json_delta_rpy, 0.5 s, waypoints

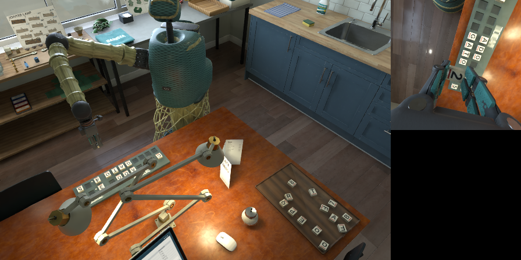R 752 -188 252, -1 -1 -100, 60 80 -1, 35. Base. Camera 1522 633 1301, -67 -23 -71, -29 96 -3

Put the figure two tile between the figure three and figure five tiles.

{"arm": {"position": {"x": 139.5, "y": 1.9, "z": -131.0}, "rotation": {"roll": -0.2, "pitch": -0.6, "yaw": -0.5}, "grip": 0.19}}
